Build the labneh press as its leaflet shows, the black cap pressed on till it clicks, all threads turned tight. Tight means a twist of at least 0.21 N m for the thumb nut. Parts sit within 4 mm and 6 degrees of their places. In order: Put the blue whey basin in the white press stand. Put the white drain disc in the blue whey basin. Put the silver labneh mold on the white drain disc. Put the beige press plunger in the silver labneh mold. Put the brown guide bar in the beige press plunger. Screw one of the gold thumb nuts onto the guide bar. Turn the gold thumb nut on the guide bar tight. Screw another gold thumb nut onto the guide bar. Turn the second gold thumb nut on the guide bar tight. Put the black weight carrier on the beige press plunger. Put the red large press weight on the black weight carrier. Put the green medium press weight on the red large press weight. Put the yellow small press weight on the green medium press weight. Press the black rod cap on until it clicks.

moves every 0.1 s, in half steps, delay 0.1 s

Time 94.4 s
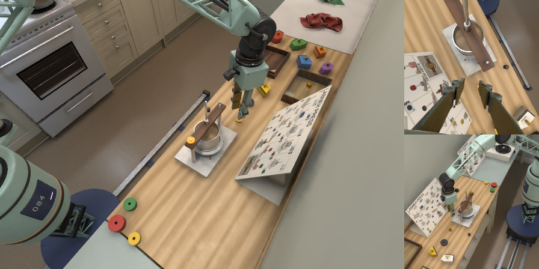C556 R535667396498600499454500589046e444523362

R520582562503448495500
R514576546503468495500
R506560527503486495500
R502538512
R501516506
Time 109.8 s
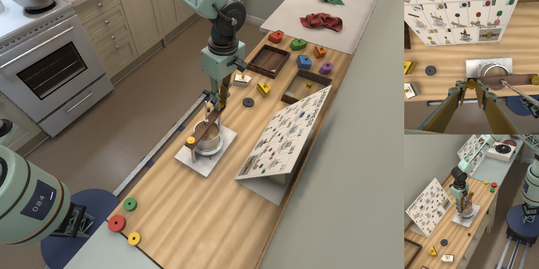C556 R514653393500600500419500441027e426498357

R500500498500576500500
R500500498500578500500
R500500498500578500500
R500500498500578500500
R498500498500578500500
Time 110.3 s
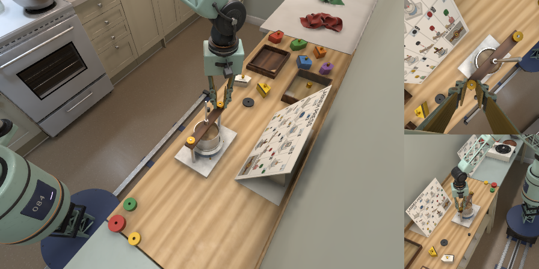C556 R514653393500600500401500512027e426498357

R498500498500578500500
R498500498500578500500
R498500498500578502500
R498500498500578502500
R498500498500576500500
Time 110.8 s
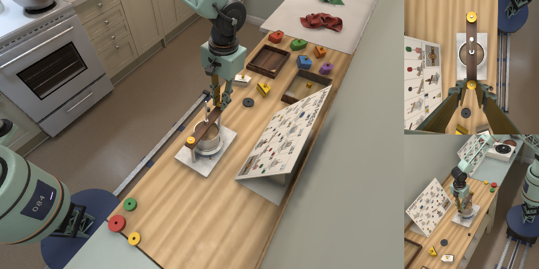C556 R514653393500600500437500577027e426498357

R498500498500576500500
R498500498500578502500
R498500498500578502500
R498500500500578500500
R496500501500578500500
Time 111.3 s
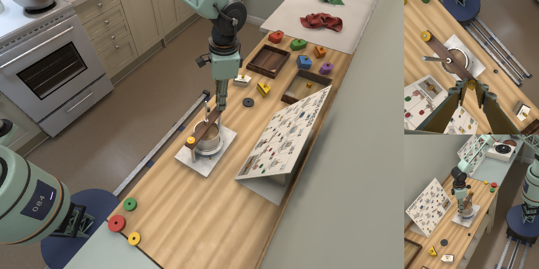C556 R514653393500600500507500600027e426498357

R498500500500576500500
R498498500500578500500
R498498500500578500500
R498498500502576500500
R498498500502576500500
